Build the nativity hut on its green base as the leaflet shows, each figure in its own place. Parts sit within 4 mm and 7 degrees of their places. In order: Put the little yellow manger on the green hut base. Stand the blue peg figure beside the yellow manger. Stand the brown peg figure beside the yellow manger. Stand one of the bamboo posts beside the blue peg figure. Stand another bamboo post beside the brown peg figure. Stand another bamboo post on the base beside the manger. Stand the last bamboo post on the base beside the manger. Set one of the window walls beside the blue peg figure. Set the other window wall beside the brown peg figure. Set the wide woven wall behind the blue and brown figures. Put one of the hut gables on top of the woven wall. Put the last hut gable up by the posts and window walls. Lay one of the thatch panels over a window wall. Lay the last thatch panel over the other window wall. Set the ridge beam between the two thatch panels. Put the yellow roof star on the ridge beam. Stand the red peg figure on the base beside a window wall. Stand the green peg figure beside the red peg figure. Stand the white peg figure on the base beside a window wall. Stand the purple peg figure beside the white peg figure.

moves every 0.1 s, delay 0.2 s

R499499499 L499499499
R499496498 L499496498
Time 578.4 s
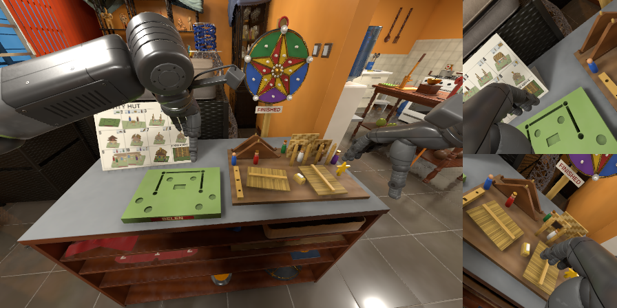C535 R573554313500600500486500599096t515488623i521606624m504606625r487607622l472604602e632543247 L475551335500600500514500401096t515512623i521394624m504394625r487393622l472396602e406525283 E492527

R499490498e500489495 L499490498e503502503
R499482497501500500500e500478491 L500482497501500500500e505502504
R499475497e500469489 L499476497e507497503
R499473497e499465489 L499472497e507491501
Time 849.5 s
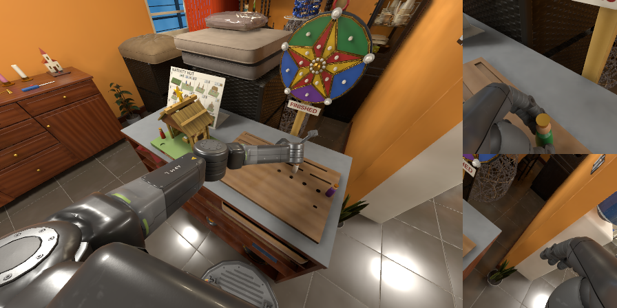C547 R623535286500600500550500587096t515488623i521606624m504606625r487607622l472604602e617511190 L566634382552581527546501411017t515469625i524437625m506436625r490460562l479461556e479579322 E520546

L444490494500495503500t501485496i499506499r500499497l500500498
L443494494500495503500t501484495i499507498m499509496l500500498e452497513
L442496494500494503500r500499498l500499498e454495510
L443497494500494503500e456496506
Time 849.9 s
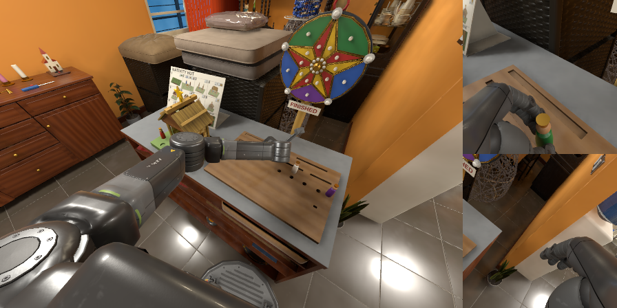C547 R623535286500600500550500587096t515488623i521606624m504606625r487607622l472604602e618511190 L545631379546583531552503415017t516468624i524437625m506436625r490460558l479460553e459578329 E520546

L443498494500494504500m500509497r499499499l500499499e456497503
L442499494500493504500e457497500
L442498494500493503500e458496498
L442498495500492503500r500498499l500499499e459496496
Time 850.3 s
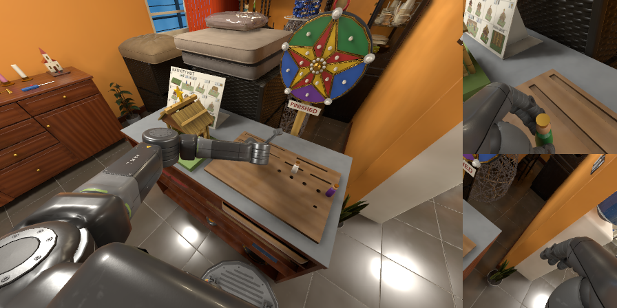C547 R623535286500600500550500587096t515488623i521606624m504606625r487607622l472604602e618512190 L522630377539585536559506420016t516468624i524437625m506437625r490459557l479459551e441577330 E520546

L443499495500492503500e460497494
L443499495500491504500e462495493
L443499496500491504500e463494491
L443499497500490503500e464494489
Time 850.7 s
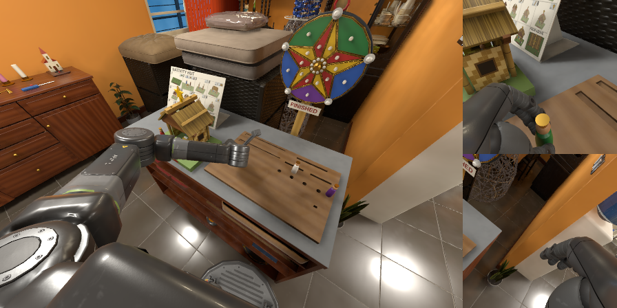C547 R623535286500600500550500587096t515488623i521606624m504606625r487607622l472604602e618512190 L498630375531586540568509427016t516468624i524437625m506437625r490457556l478458550e425575328 E520546

L443499497501488503500e466495488
L443499498501487503500e469495487
L444500500501487503500e470495486
L445499503501488502500e470493485
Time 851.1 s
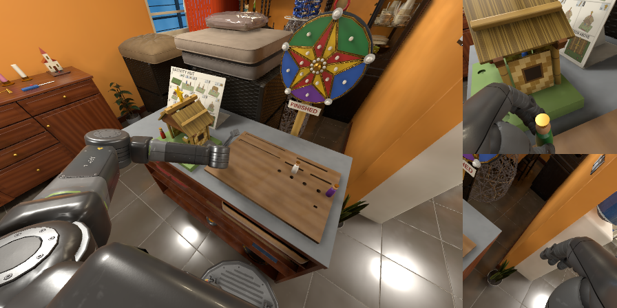C547 R623535286500600500550500587096t515488623i521606624m504606625r487607622l472604602e618512190 L475630374521587545578513439016t516468624i524437625m506437625r490457556l478458550e410573323 E520546

L445500507500490501500e469491483
L444500511500493499500e467488480
L445499516501496498500
L445499519501500497500
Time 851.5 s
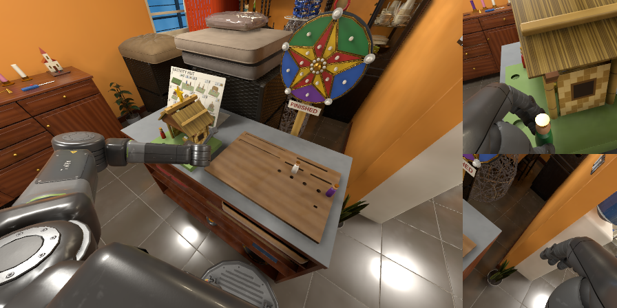C547 R623535286500600500550500587096t515488623i521606624m504606625r487607622l472604602e619512190 L452630377513587548586514451016t516468624i524437625m506437625r490457556l478458550e397569316 E520546

L446499522501503496500
L447499524501506495500
L449498527501508495500
L451499527501509494500
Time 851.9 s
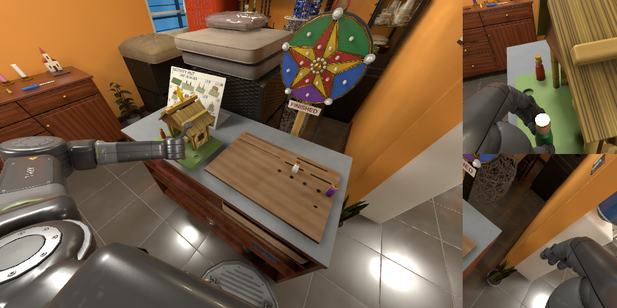C547 R623535286500600500550500587096t515488623i521606624m504606625r487607622l472604602e619512190 L430630386520585548585510448016t516468624i524437625m506437625r490457556l478458550e384564305 E520546

L453500527501509494500
L459501526501509494500
L463503524500509495500
L470507519500507496500t500485496i499506499m500510496e500497500
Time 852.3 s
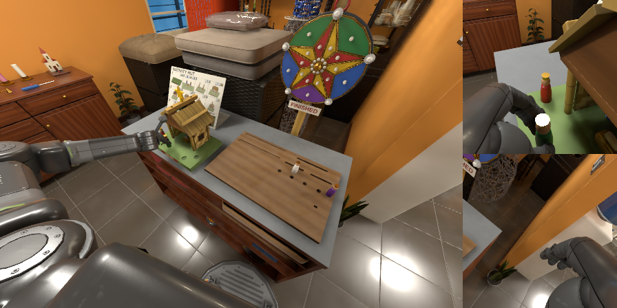C547 R623535286500600500550500587096t515488623i521606624m504606625r487607622l472604602e619512190 L412630397532583546578504438016t516468624i524437625m506437625r490457556l478458550e378560297 E520546

L480510514500505497500
L490508509500503498500
hold
hold
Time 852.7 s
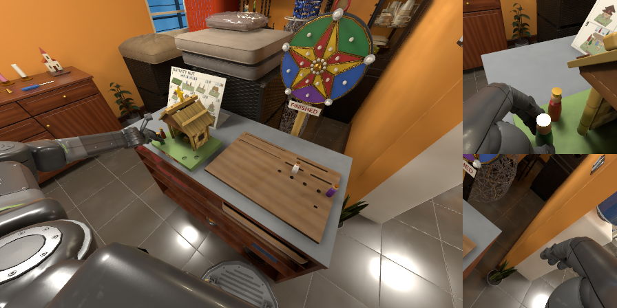C547 R623535286500600500550500587096t515488623i521606624m504606625r487607622l472604602e619512190 L402633403540581543573500432017t515469625i524438625m506437625r490457556l478458550e379561298 E520546

L501499500
hold
hold
L503501500499500501500
L505502500497500502500
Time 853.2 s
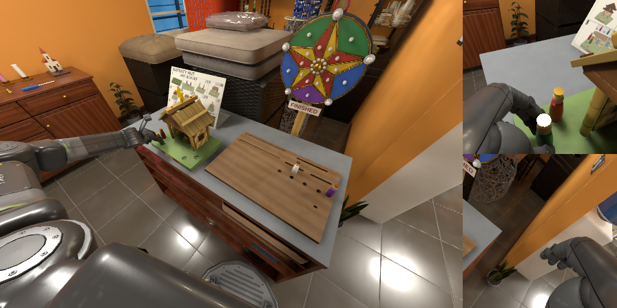C547 R623535286500600500550500587096t515488623i521606624m504606625r487607622l472604602e619512190 L402634403540581543573500432017t515469625i524438625m506437625r490457556l478458550e379561298 E520546

L504502500497500501500
L502501500
L500501500
hold
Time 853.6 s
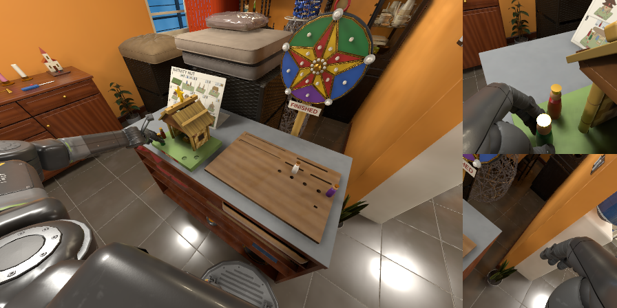C547 R623535286500600500550500587096t515488623i521606624m504606625r487607622l472604602e619512190 L403635403539583540573499432017t515469625i524438625m506437625r490457556l478458550e380561299 E520546

L500501501
L500502501
L501502500
L501502500
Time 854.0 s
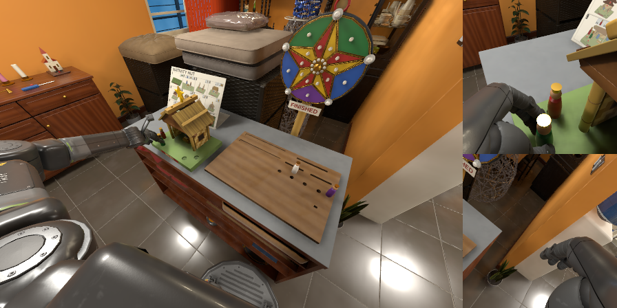C547 R623535286500600500550500587096t515488623i521606624m504606625r487607622l472604602e619512190 L403635403539583540573499432017t515469625i524438625m506437625r490457556l478458550e380561300 E520546

L501502500
L500502500
L500502499
hold
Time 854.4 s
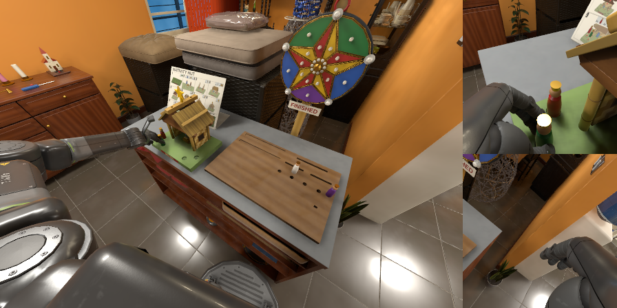C547 R623535286500600500550500587096t515488623i521606624m504606625r487607622l472604602e619512190 L403637403539583540573499432017t515469625i524438625m506437625r490457556l478458550e380562300 E520546

L500502500
hold
L500500500
hold
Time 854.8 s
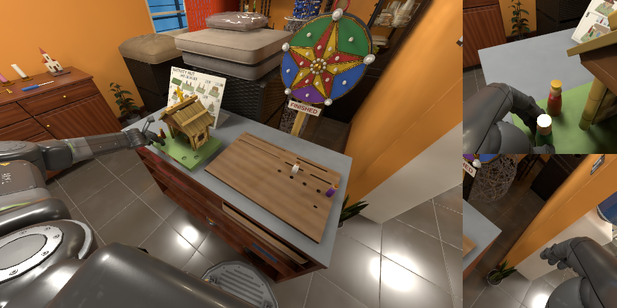C547 R623535286500600500550500587096t515488623i521606624m504606625r487607622l472604602e619512190 L403637403539583540573499432017t515469625i524438625m507437625r490457556l478458550e380562300 E520546

hold
hold
hold
hold
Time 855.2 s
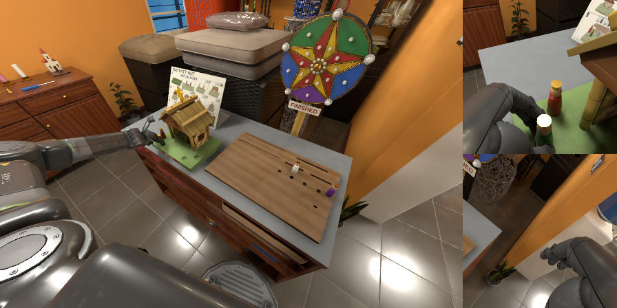C547 R623535286500600500550500587096t515488623i521606624m504606625r487607622l472604602e619512190 L403637403539583540573499432017t515469625i524438625m507437625r490457556l478458550e380562300 E520546

Lt501486496i500504498m499509496
Lt500494498i500502499m500504498
Lt500501500i499500500m501500500
Li499499500m500499500
Lt500501500i500498500m500498500
L501499500t500502500i500498500m500497500
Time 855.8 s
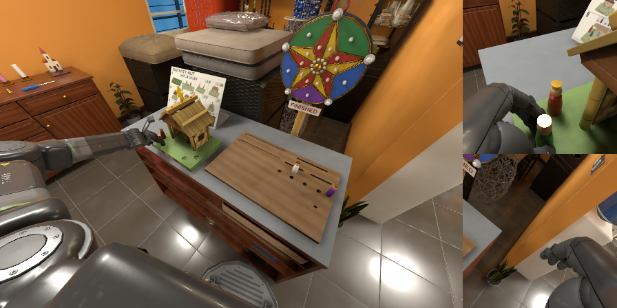C547 R623535286500600500550500587096t515488623i521606624m504606625r487607622l472604602e619512190 L403637403539583540573499432019t516471625i523437625m507436625r490457556l478458550e380562300 E520546

Lt500504500i500496500m500496500
Lt499509499i500491500m500491500r500502504l500502504
Lm500493500r500501503l500501503
Lm500496500r500502506l501502505
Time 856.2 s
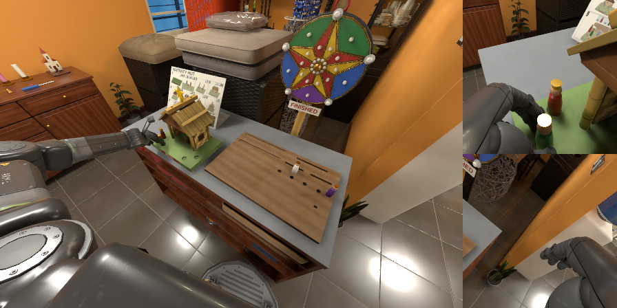C547 R623535286500600500550500587096t515488623i521606624m504606625r487607622l472604602e619512190 L403637403539583540573499432030t515475625i523431625m507430625r490458557l478459551e380562300 E520546

Lt500501500i500499500r500500504
L501493500r500500504l500500502
L501484500r500500502l500500502
L500469500r500500502l501501502
